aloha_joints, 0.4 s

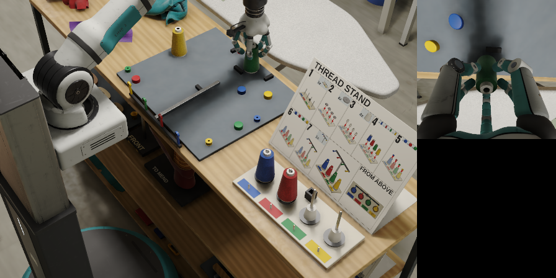R joints -5 57 66 0 57 -33, 736 60 935, 0 0 -100, 79 62 0, 45, tips 0 -30 147, 30 -10 146, 18 25 147, -18 25 147, -30 -10 147. Torso joints 751. Base. Camera -344 -1133 2259, 41 54 -74, 80 -60 0
[-0.087, 0.995, 1.158, 0.002, 0.986, -0.580, 0.29, 0.000, -0.030, 0.147, 0.030, -0.010, 0.146, 0.018, 0.025, 0.147, -0.018, 0.025, 0.147, -0.030, -0.010, 0.147, 0.751, 0.000, 0.000, 0.000]

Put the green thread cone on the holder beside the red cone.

[-0.087, 0.995, 1.158, 0.002, 0.986, -0.580, 0.14, 0.000, -0.023, 0.145, 0.023, -0.008, 0.146, 0.014, 0.018, 0.145, -0.013, 0.017, 0.145, -0.022, -0.007, 0.145, 0.751, 0.000, 0.000, 0.000]
